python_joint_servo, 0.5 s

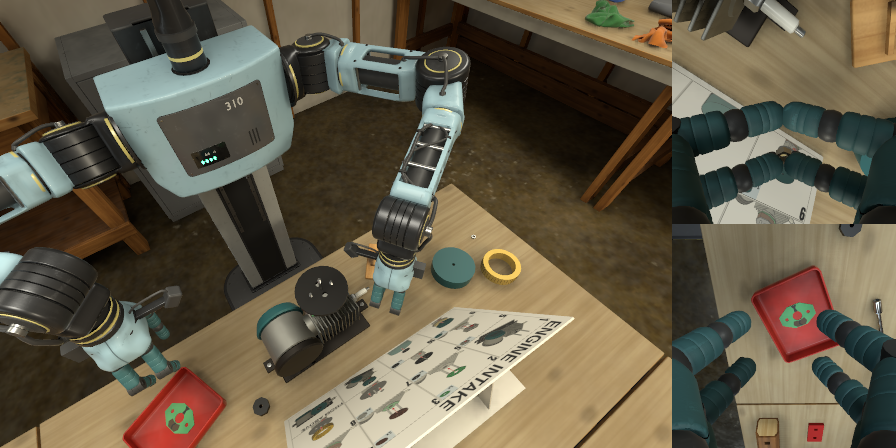R joints 119 67 -108 118 104 -92 49, 411 -265 216, 0 0 -100, 100 0 0, 41, tips 18 -29 131, 19 29 131, -19 28 131, -19 -29 131. L joints 96 35 -102 94 94 -81 4, 496 129 114, 0 0 -100, -58 81 0, 0, tips 19 6 109, 19 -7 109, -19 -8 109, -19 8 110. Torso joints 653. Base. Camera 706 -87 723, -54 28 -79, 54 84 -7
right.servo_j([2.079, 1.170, -1.891, 2.059, 1.811, -1.612, 0.863])
right.gripper.move(0.041)
right.move_thumb(0.018, -0.029, 0.131)
right.move_index(0.019, 0.029, 0.131)
right.move_middle(-0.019, 0.028, 0.131)
right.move_ring(-0.019, -0.029, 0.131)
left.servo_j([1.672, 0.607, -1.776, 1.637, 1.639, -1.418, 0.068])
left.gripper.move(0.000)
left.move_thumb(0.019, 0.006, 0.109)
left.move_index(0.019, -0.007, 0.109)
left.move_middle(-0.019, -0.008, 0.109)
left.move_ring(-0.019, 0.008, 0.110)
torso.move(0.653)
base.move(0.000, 0.000, 0.000)

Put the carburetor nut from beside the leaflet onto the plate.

right.servo_j([2.079, 1.171, -1.891, 2.060, 1.811, -1.611, 0.863])
right.gripper.move(0.042)
right.move_middle(-0.019, 0.029, 0.131)
left.servo_j([1.853, 0.381, -1.689, 1.543, 1.827, -1.574, 1.170])
left.move_thumb(0.019, 0.005, 0.108)
left.move_index(0.019, -0.006, 0.108)
left.move_middle(-0.019, -0.005, 0.107)
left.move_ring(-0.019, 0.005, 0.107)
